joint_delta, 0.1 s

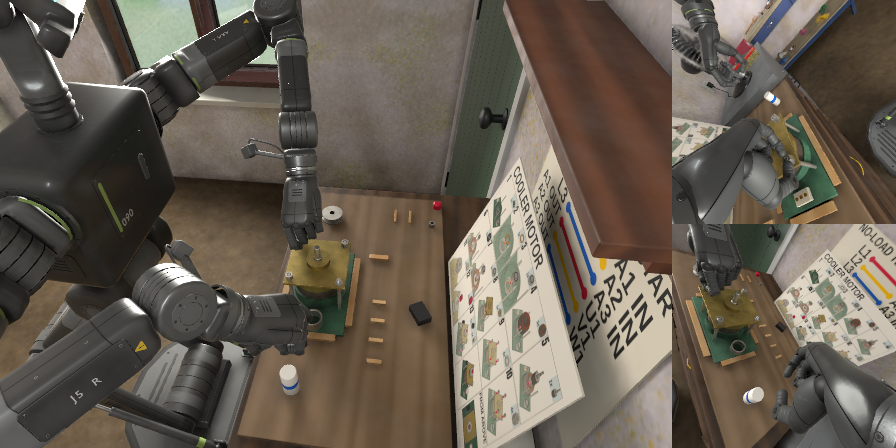R joints 119 71 -109 129 85 -56 26, 394 -214 164, 0 0 -100, 82 58 -1, 9, tips 17 30 106, 18 65 108, 6 43 74, -10 40 66, -21 39 59. L joints 116 41 -120 123 102 -31 -16, 368 49 104, 12 0 -99, -5 100 -1, 3, tips 22 -33 107, 18 -58 109, 7 -45 63, -10 -43 56, -22 -41 51. Torso joints 290. Base. Camera 546 -530 744, -13 70 -70, 99 15 -3

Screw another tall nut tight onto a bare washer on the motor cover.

R500500500500500500500501t500500500i501501500m500500500r500500500l500500500 L499498498502498500502503t500503500i500499500m500500500r500500500l500500500 B500500500
